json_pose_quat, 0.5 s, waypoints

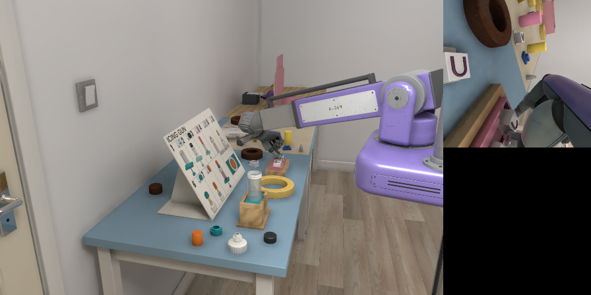R 531 -307 52, -59 -13 -80, 21 -98 1, 5, tips 15 29 121, 15 64 123, 7 33 70, -8 28 64, -17 31 56. Base. Camera -1 1124 597, 47 -83 -32, -87 -49 -2
{"arm": {"position": [0.531, -0.307, 0.052], "rotation": [0.037, 0.942, 0.101, -0.317], "gripper": 0.005, "thumb": [0.015, 0.029, 0.121], "index": [0.015, 0.064, 0.123], "middle": [0.007, 0.033, 0.070], "ring": [-0.008, 0.028, 0.064], "little": [-0.017, 0.031, 0.056]}, "base": [0.000, 0.000, 0.000]}

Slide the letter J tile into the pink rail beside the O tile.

{"arm": {"position": [0.531, -0.305, 0.050], "rotation": [0.036, 0.942, 0.101, -0.318], "gripper": 0.006, "thumb": [0.015, 0.028, 0.122], "index": [0.015, 0.065, 0.123], "middle": [0.007, 0.032, 0.071], "ring": [-0.007, 0.028, 0.064], "little": [-0.016, 0.031, 0.056]}}
